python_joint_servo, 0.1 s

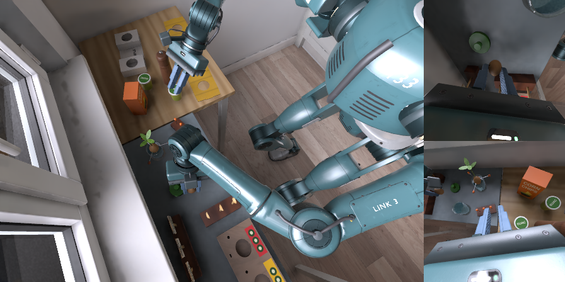R joints 60 67 -57 122 -116 65 -150, 494 -234 164, 58 26 -77, 41 -91 0, 18. L joints 75 5 -80 67 -123 102 -42, 546 46 64, 14 28 -95, -98 18 -8, 27. Torso joints 246. Base. Camera 520 186 717, -11 -37 -92, -94 35 -2
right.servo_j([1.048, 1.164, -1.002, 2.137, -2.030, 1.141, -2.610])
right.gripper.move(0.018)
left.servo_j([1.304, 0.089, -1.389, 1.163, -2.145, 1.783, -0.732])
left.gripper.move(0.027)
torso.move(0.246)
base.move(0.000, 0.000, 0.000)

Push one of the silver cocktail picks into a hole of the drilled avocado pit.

right.servo_j([1.032, 1.104, -1.027, 2.132, -2.102, 1.149, -2.562])
left.servo_j([1.315, 0.133, -1.329, 1.348, -2.162, 1.720, -0.711])
left.gripper.move(0.000)
